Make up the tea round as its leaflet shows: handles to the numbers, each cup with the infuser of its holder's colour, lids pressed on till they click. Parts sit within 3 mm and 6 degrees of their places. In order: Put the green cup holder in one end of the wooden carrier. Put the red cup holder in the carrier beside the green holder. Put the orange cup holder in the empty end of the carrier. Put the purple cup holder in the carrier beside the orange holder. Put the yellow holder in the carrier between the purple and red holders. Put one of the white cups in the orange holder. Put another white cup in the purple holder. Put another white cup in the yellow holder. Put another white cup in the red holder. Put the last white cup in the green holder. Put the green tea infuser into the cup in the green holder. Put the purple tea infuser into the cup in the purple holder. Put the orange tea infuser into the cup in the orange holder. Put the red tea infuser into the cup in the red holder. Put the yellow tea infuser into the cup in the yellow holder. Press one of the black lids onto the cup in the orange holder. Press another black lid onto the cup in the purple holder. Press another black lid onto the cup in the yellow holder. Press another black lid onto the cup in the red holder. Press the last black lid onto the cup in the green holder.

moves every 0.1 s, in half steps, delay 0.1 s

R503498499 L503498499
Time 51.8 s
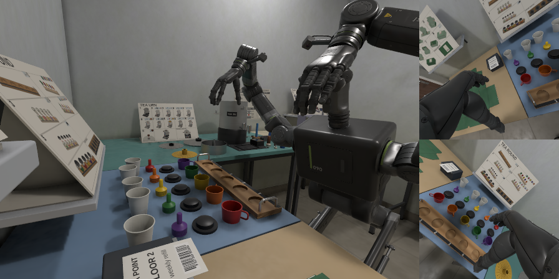C513 R519504449500600500418500443096t515488623i521606624m504606625r487607622l472604602e560490531 L560504362500600500583500556096t515512623i521394624m504394625r487393622l472396602e633487326

R502498501
R500498507
R494498518496502500500
R489502531494502499500e501526522
R482506543490502497500e502536529
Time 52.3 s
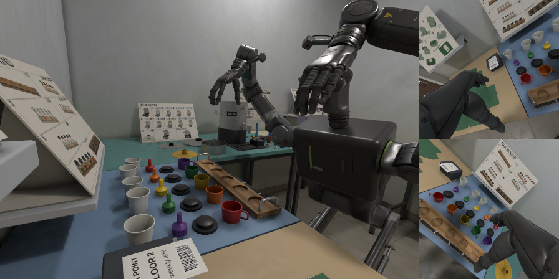C513 R518505452501600498417499444096t515488623i521606624m504606625r487607622l472604602e560493534 L560504362501600500583500556096t515512623i521394624m504394625r487393622l472396602e633487326

R477510551488502497500e500546535
R474516557486502496500e494560538
R471526557487500495500e488570537
R469536554485496494500e481580533
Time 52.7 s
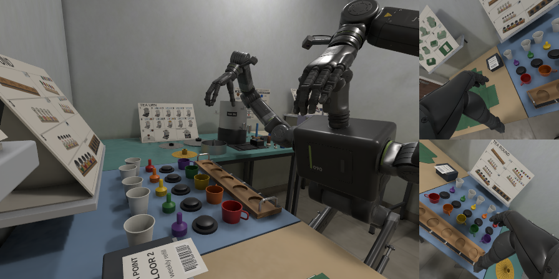C513 R513508462503599489417497445096t515488623i521606624m504606625r487607622l472604602e559505541 L560504362501600500583500556096t515512623i521394624m504394625r487393622l472396602e633487326

R469544545485492494500e474588529
R471552529486488492500e466590519
R471558513486484492500e457592507
R474560494488478493500e448590493
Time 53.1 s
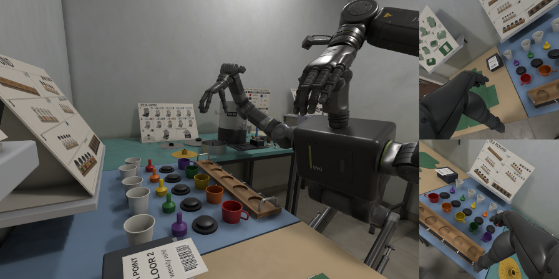C513 R506517469510597479420495440096t515488623i521606624m504606625r487607622l472604602e552523545 L560504362501600500583500556096t515512623i521394624m504394625r487393622l472396602e633487326

R477560472490472494500e439590481
R483556450492468498500e432576465
R489548431495464501500e426566452
R498540420500460504500e425552442
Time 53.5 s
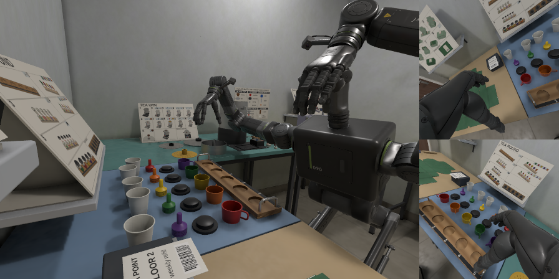C513 R502529463518595475433493426096t515488623i521606624m504606625r487607622l472604602e539540539 L560504362501600500583500556096t515512623i521394624m504394625r487393622l472396602e633487325

R505526408502458508500e425534431
R513518403506460513500e428522425
R518510402508460514500e434506422
R526504408509462517500e444494426
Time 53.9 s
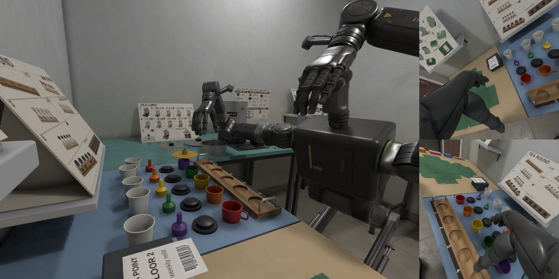C513 R503535444518597483458492410096t515488623i521606624m504606625r487607622l472604602e524544524 L560504362501600500583500556096t515512623i521394624m504394625r487393622l472396602e633487325

R528498417510464518500e452482428
R531496423510468518500e460478433
R529494434510472518500e468474440
R527494446509478517500e477474452
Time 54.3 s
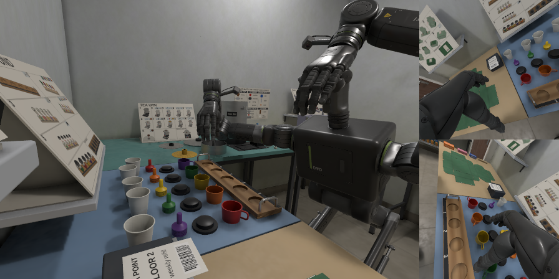C513 R507536428510599493482495402096t515488623i521606624m504606625r487607622l472604602e516540510 L560504362501600500583500556096t515512623i521394624m504394625r487393622l472396602e633487326

R523496460508482514500e484478460
R517494471506488510500e489480471
R513494482503492506500
hold
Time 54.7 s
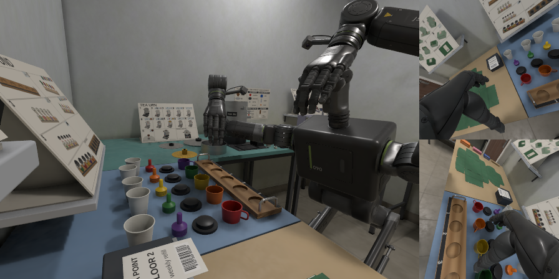C513 R511535421501600500494500400096t515488623i521606624m504606625r487607622l472604602e514536504 L560504362501600500583500556096t515512623i521394624m504394625r487393622l472396602e633487326

hold
hold
R503498499
hold
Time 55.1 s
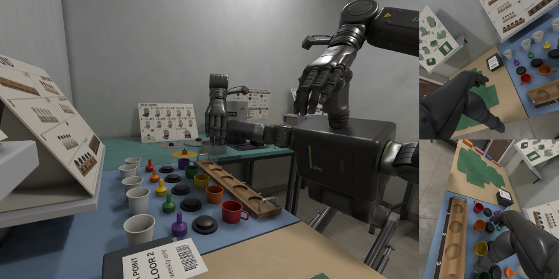C513 R511535420501600500494500400096t515488623i521606624m504606625r487607622l472604602e514536504 L560504362501600500583500556096t515512623i521394624m504394625r487393622l472396602e633487326

R503498499502500501500
hold
B500495500
B501483500
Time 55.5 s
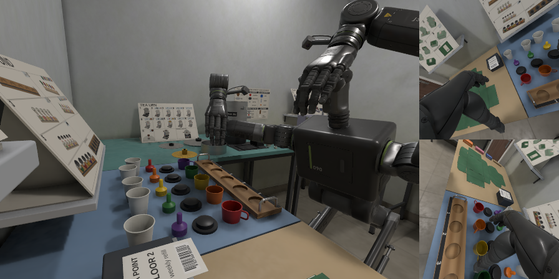C513 R511535420500600501494501400096t515488623i521606624m504606625r487607622l472604602e513536504 L560504362500600500583500556096t515512623i521394624m504394625r487393622l472396602e633487326

B502468500
B503455500
B503447500
B504443500
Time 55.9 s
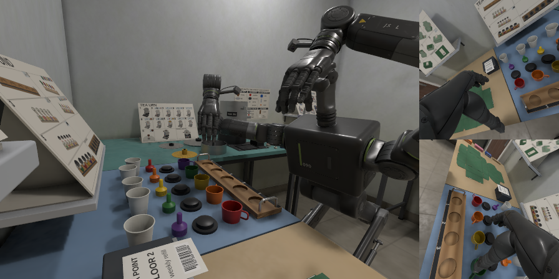C513 R500535434500600500494500400096t515488623i521606624m504606625r487607622l472604602e503536518 L549504376501600500583500556096t515512623i521394624m504394625r487393622l472396602e622487339

B504445500
B503451500
B502462500
B501476500
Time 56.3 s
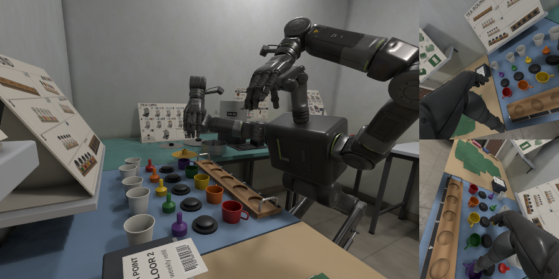C513 R487535451501600500494500400096t515488623i521606624m504606625r487607622l472604602e490536533 L536504392501600499583500556096t515512623i521394624m504394625r487393622l472396602e610487355

hold
hold
hold
hold
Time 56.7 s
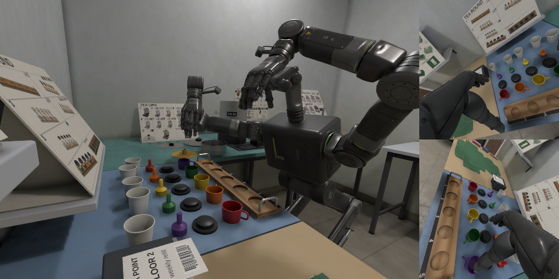C513 R487535451500600501495501400096t515488623i521606624m504606625r487607622l472604602e489535535 L536504392500600500583500556096t515512623i521394624m504394625r487393622l472396602e609487357

hold
hold
hold
hold
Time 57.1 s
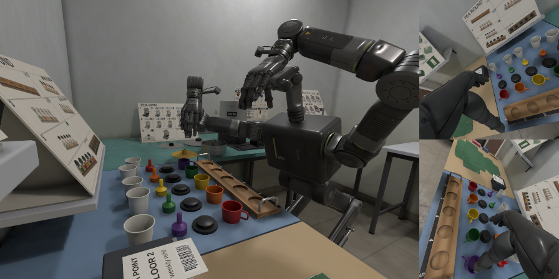C513 R486535452500600500494500400096t515488623i521606624m504606625r487607622l472604602e489536535 L535504394501600500583500556096t515512623i521394624m504394625r487393622l472396602e608487357

hold
hold
Ri501500500r500487501l500497502
Ri502500500m501500500r500460494l502476507
Rm502500500r502439468l506444494
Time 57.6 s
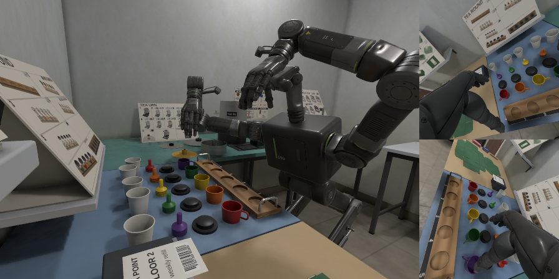C513 R486535452500600500494500400096t515488623i522605624m504606625r487591622l472598605e489536535 L535504393501600500583500556096t515512623i521394624m504394625r487393622l472396602e608487357

Ri502500500m502500500r503448451l507438465
Rr502474452l505460454
Rr501495473l502489463
Rr500500490l500501487
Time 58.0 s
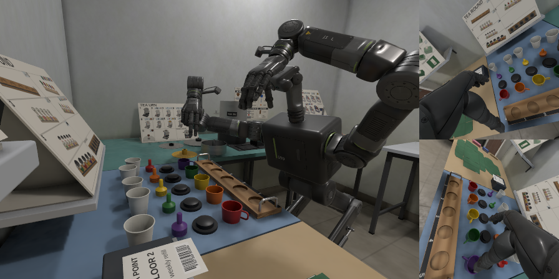C513 R486535452500600500494500400096t515488623i524605624m506606625r490540572l479537569e489536535 L535504393501600500583500556096t515512623i521394624m504394625r487393622l472396602e608487357

Rt500501500i500497501m500499500r500500497l500502494
R500500488500508500500t500506501i500490501m500493500 L507498492
R497506470500520500500t500511501i500486501m500488500 L511498481
R494524455500534500500t500513501m500488500 L518498462
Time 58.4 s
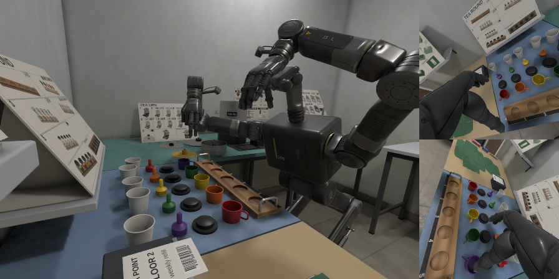C513 R486536450500600500488500401089t515493624i524596626m506600625r490540566l478539559e488535534 L536504392501600500583500556096t515512623i521394624m504394625r487393622l472396602e609488356

R493546449500548500500t500506501i500497500m500495500 L526498443
R493568457499558502500t500505500i500499500m500495500 L533498427
R495582469499562502500t500506500i500497500 L539498414
R499586481499562502500t500499500i500501500m500499500 L541498406e559538463
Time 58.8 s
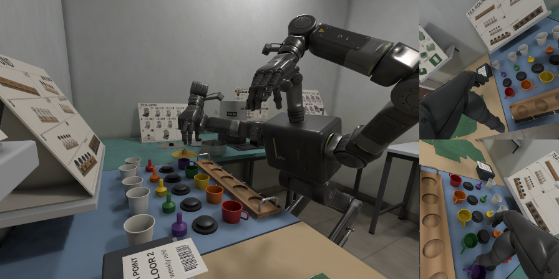C513 R484546441500600500458500409076t515501625i524592626m506593625r490540566l478539559e487538531 L540504381500600500583500556096t515512623i521394624m504394625r487393622l472396602e617493350

R500584488500560500500t500499500i500501500m500499500 L542498404501500503500e559536467
R501572494500550500500t500499500i500501500 L542498404e557538471
R502556497499538502500 L542498404e549536475
R503534499499524502500 L540502408
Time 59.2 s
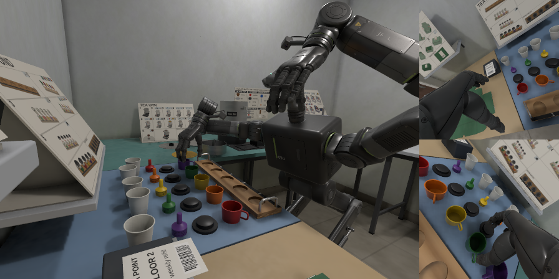C513 R484562439500600500427500432074t515502625i524591626m506591625r490540566l478539559e486542529 L549504361499600500583501556096t515512623i521394624m504394625r487393622l472396602e628501344

R502514501 L538500411
L533504424
L526508443
L516508468498500499500
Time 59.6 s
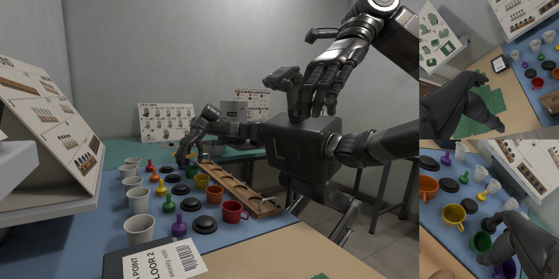C513 R484566439500600499422499437073t515503625i524591626m506591625r490540566l478539559e486543528 L556505344499600500583500556096t515512623i521394624m504394625r487393622l472396602e635507341

L507502488
hold
hold
hold
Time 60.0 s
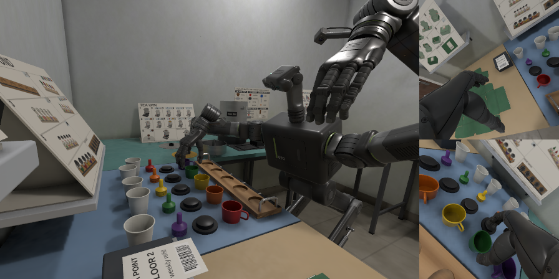C513 R484566439500600500422500437073t515503625i524591626m506591625r490540566l478539559e486543528 L557506341500600500583500556096t515512623i521394624m504394625r487393622l472396602e636508340

hold
hold
L502496504
R502496504 L501494505
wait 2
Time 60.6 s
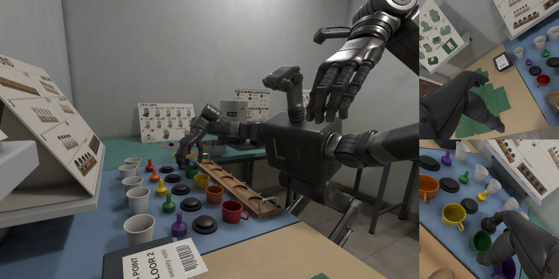C513 R484565439500600500422500437073t515503625i524591626m506591625r490540566l478539559e486543529 L557506342500600500583500556096t515512623i521394624m504394625r487393622l472396602e636508341

hold
R501518503t500503500i500497500m500496500
R500534504501500498500t500504500i500496500m500495500
R501540505i500496500m500495500
R501528503t500504500i500496500m500495500
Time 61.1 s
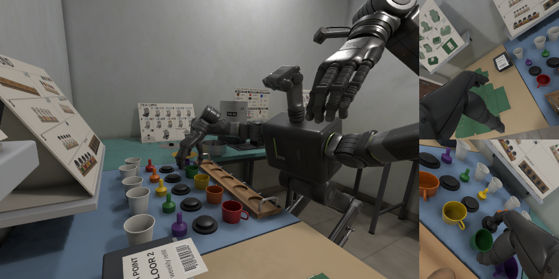C513 R484570440501600500422501437067t515506625i524588626m506587625r490540566l478539559e487545530 L557506342500600500583500556096t515512623i521394624m504394625r487393622l472396602e636508341

R501516503t500504500i500496500m500495500
Ri500496500m500495500
Rt500504500i500496500m500495500
Rt500504500i500496500m500495500
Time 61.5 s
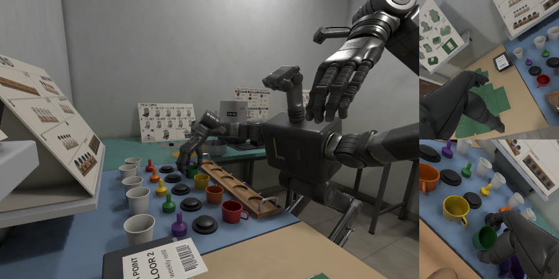C513 R484573440501600500422501437058t515510625i524584626m506581625r490540566l478539559e487546531 L557506342500600500583500556096t515512623i521394624m504394625r487393622l472396602e636508341

Rt500504500i500495500m500495500
Rt500504500i500495500m500495500
Rt500499500i500495500m500498500
R502496501i500498500m501500500
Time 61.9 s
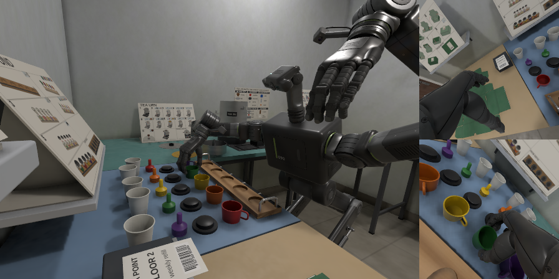C513 R484573440501600500422501437050t515512625i524579626m506577626r490540566l478539559e487546531 L557506342500600500583500556096t515512623i521394624m504394625r487393622l472396602e636508341

R502486501t500505499m500498499
R503470499500502500500t500511499i500498500m500496499r500501498l501500498
R505450496500506500500t501514498i499496499m500494498r500500497e493472480
R513436489502510501500t501512499i499495499l501500497
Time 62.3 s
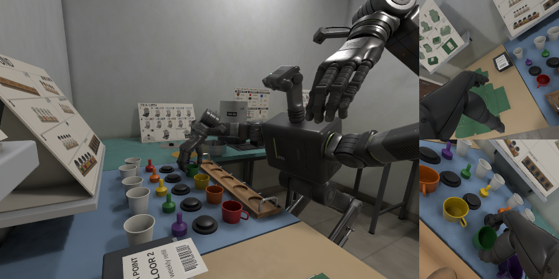C513 R484568440501600500421501439048t515514624i524578626m506576625r490540564l479540558e486544529 L557506342500600500583500556096t515512623i521394624m504394625r487393622l472396602e636508341

R533434471502516501500t501512499i499493499m500492499r500500497
R555442449500520500500m500493499r500500497l501500498e484448405
R572460433500524500500t500512499l500500498e492424395
R577476427500524500500r500500497l500500498e506406395
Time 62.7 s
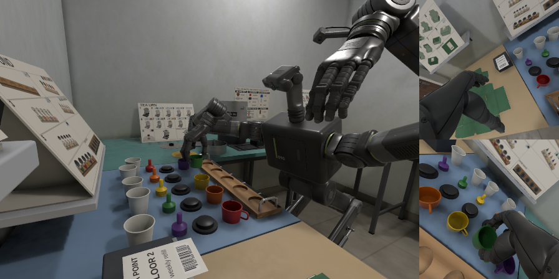C513 R491558432501600500415501447047t515514624i524577625m506575625r490540561l479540556e484533512 L557506342500600500583500556096t515512623i521394624m504394625r487393622l472396602e636508341

R580488426500526500500e519400396 L503496502
R580496426500526500500r500501497l500501498e532404394
R580498426500526500500e547404388
R580498426500526500500e563406393
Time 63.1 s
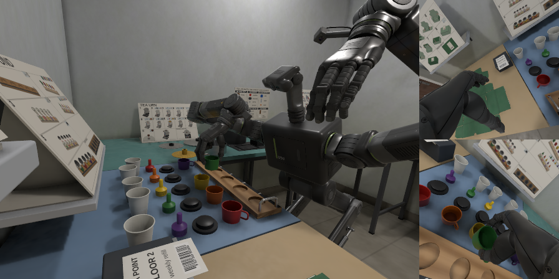C513 R507556417500600501407501463047t515514624i524577625m506575625r490540558l478540553e490513491 L557506342500600500583500556096t515512623i521394624m504394625r487393622l472396602e636507341

R579498428500526500500r500501498l500501498e574418393
R580498426500526500500e582432395
R579498428498526499500e581458397
R578502430498526499500r500502499
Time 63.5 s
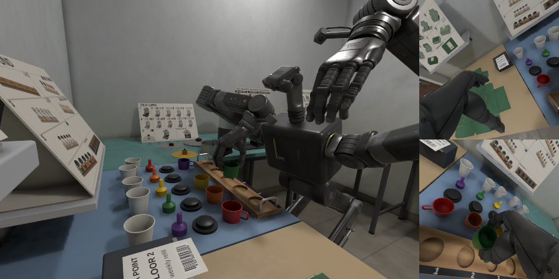C513 R523556402500600501402501481047t515514624i524577625m506575625r490541556l478541551e506498469 L557506341500600500583500556096t515512623i521394624m504394625r487393622l472396602e636508341

R571518435498524499500
R562534441498522499500
R543544462498518499500
R523542481499514502500
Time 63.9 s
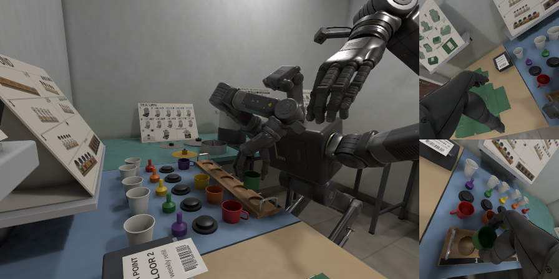C513 R537561389501600501400501498047t515514624i524577625m506575625r490543556l478541551e518502452 L557506341500600500583500556096t515512623i521394624m504394625r487393622l472396602e636508341

R507526495499508502500
hold
hold
hold
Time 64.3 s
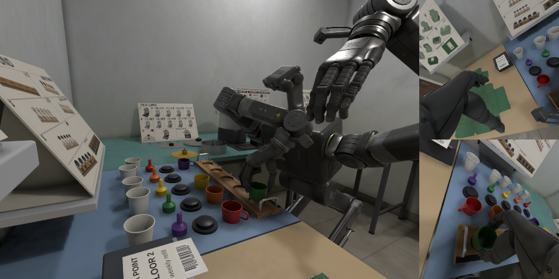C513 R539566387500600500400500503047t515514624i524577625m506575625r490543556l478541551e519504450 L557506342500600500583500556096t515512623i521394624m504394625r487393622l472396602e636508341

R501506505
R502512508499498497500
R502518508
R499518506500500500500
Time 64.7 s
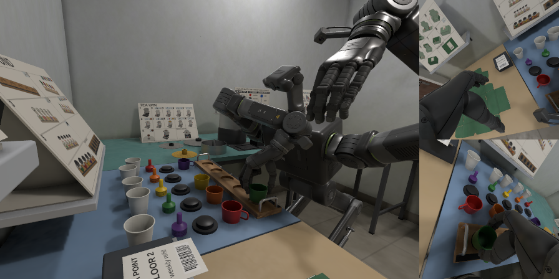C513 R539568388501600500400501502047t515514624i524577625m506575625r490543556l478541551e518505450 L557506341500600500583500556096t515512623i521394624m504394625r487393622l472396602e636508341

R500516504
R501510503
hold
hold
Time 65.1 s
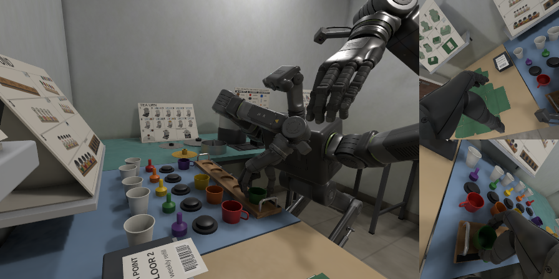C513 R539571388501600501400501502047t515514624i524577625m506575625r490543556l478541551e518506450 L557506341500600500583500556096t515512623i521394624m504394625r487393622l472396602e636508341

hold
hold
R501498503t500509499i500495500m500495499
R501500503t500503500i500498500m500498500
Rt500499500i500501500m500501500
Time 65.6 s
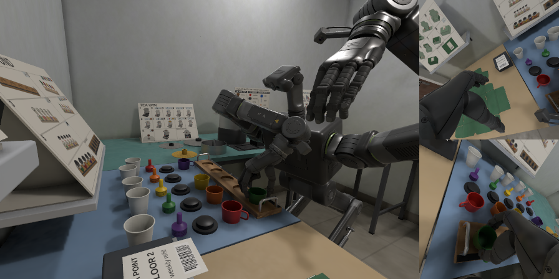C513 R539571388501600500400501502047t515514624i524577626m506575625r490543556l478541551e518506449 L557506341500600500583500556096t515512623i521394624m504394625r487393622l472396602e636508341

Rt500499500i500501500m500501500
Rt500498500i500502500m500502500
R502496501t500498500i500503500m500502500
R501484503t500495500i500506500m500507500r500499501l500499501
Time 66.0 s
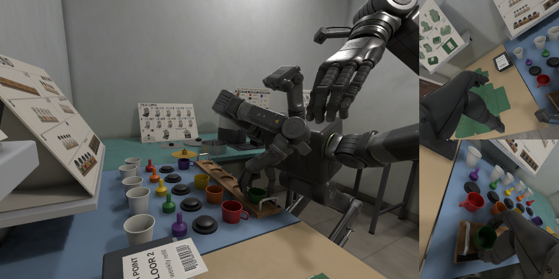C513 R539571388501600501400501502051t515512624i524579626m506577626r490543556l478541551e518507449 L557506341500600500583500556096t515512623i521394624m504394625r487393622l472396602e636508341

R499466502t500490500i500510500m500513500r500499502l501498503
R491444495500496500500t500492500i500509500m500512500r500498506l501498505
R479436485500490500500r500499504
R451450462499484502500
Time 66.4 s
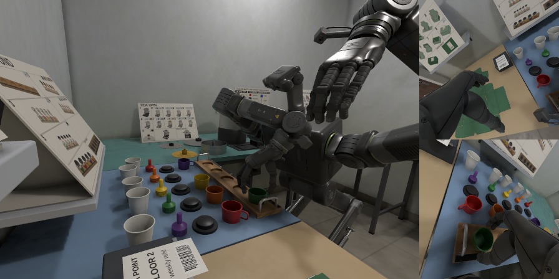C513 R538564387501600501400501501071t515503625i524589626m506589626r490541560l479539555e518503451 L557506342500600500583500556096t515512623i521394624m504394625r487393622l472396602e636508341

R426476440499480502500r500498503l500500502
R416500430499478502500r500498503
R420512435497480501500r500499503l500500502e482548483
R442526452497482501500r500500502l500500502e479560485 Le502498501
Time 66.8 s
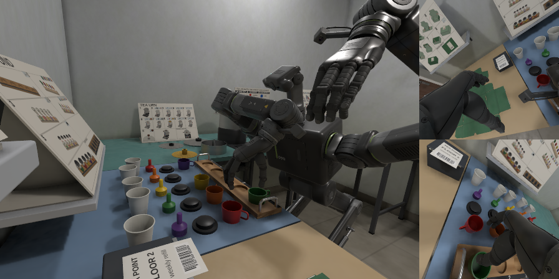C513 R524560375500600501401500487073t515502624i524590626m506591626r491539563l478539557e516508451 L557506341500600500583500556096t515512623i521394624m504394625r487393622l472396602e636508341

R467536474499486502500e479558488
R485526489499492502500r500500502l501500502e487538495
Rr500501501
hold
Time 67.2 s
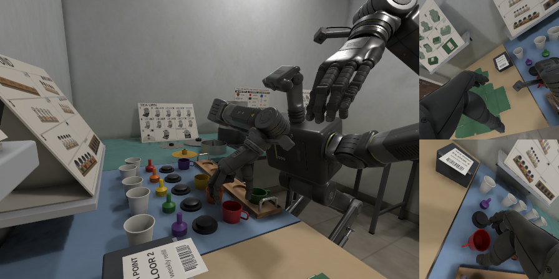C513 R517566370500600501402500479073t515502624i524590626m506591626r491539565l479539559e513516449 L557506342500600500583500556096t515512623i521394624m504394625r487393622l472396602e636507341

hold
hold
R501518503t500505500i500496500m500495500
R502534504
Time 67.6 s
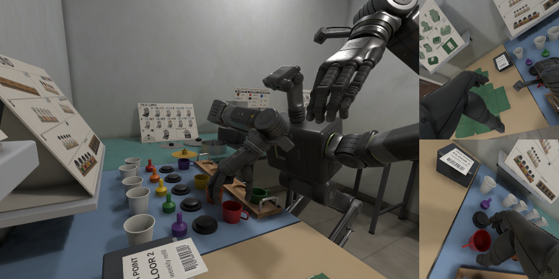C513 R517566370500600500402500479073t515502624i524590626m506591626r491540566l479539560e513516449 L557506341500600500583500556096t515512623i521394624m504394625r487393622l472396602e636507341

R502538504m500495500
R500528504t500504500i500496500m500495500
R500514504t500504500i500496500m500495500e495520497
R501504503t500504500i500496500m500495500
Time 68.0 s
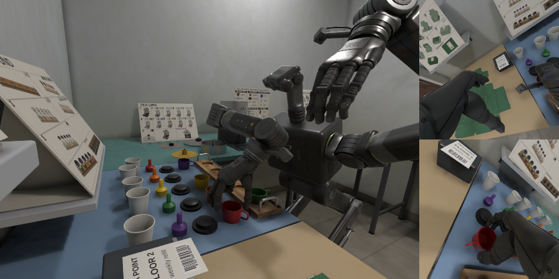C513 R518573370500600500402500479062t515508624i524585626m506584626r491540566l479539560e511520449 L557506341500600500583500556096t515512623i521394624m504394625r487393622l472396602e636507341

Rt500504500i500496500m500495500
Rt500504500i500495500m500494500
Rt500504500i500495500m500494500
R501498503t500504500i500495500m500494500
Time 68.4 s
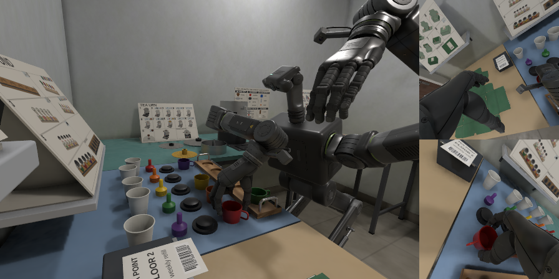C513 R518573370500600500402500479051t515512625i524580626m506578626r491540566l479539560e511521448 L557506341500600500583500556096t515512623i521394624m504394625r487393622l472396602e636507341

Rt500499500i500494500m500500499
R501496503t499500500i500499500m500498499
R501486503t500506500i499498500m500497499l500500499
R500472504t500512499i499497499m500494499r499500497l500500497
